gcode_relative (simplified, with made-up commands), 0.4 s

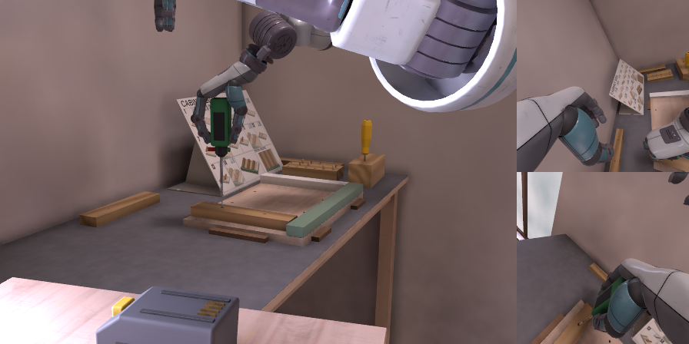R 652 195 1064, 0 0 -100, 72 70 0, 36, tips 21 28 153, 30 83 154, 6 85 155. L 733 278 1313, 0 1 -100, -91 41 0, 46, tips 21 -25 153, 29 -91 154, 6 -92 155. Base. Camera -450 855 1259, 80 -56 -21, -57 -82 0

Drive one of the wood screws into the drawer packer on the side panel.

T1 G91 G1 X0.3 Y-0.1 Z-4.0 A0.0 B0.0 C0.0 S21.0
T2 G91 G1 X0.0 Y0.0 Z0.0 A0.0 B0.0 C0.0 S46.8
